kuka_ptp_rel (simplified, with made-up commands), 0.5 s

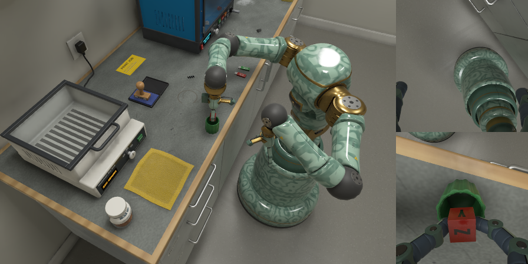R joints 115 14 -84 77 101 -102 1, 457 4 923, 0 -1 -100, 44 90 -1, 14, tips 0 -13 96, 0 13 96. L joints 101 56 -63 118 103 -113 154, 363 188 917, 0 0 -100, 0 -100 0, 83, tips 0 50 96, 0 -49 97. Torso joints 210. Camera 699 570 1629, -19 -58 -79, -95 32 -1

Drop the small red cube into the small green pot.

R: PTP_REL {A1 -1.09, A2 0.31, A3 -0.36, A4 0.85, A5 -0.81, A6 0.89, A7 0.29}
R: GRIP(0.8)
R: SET_thumb({thumb_x 0.0, thumb_y -20.1, thumb_z 9.6})
R: SET_index({index_x 0.0, index_y 26.3, index_z 16.4})
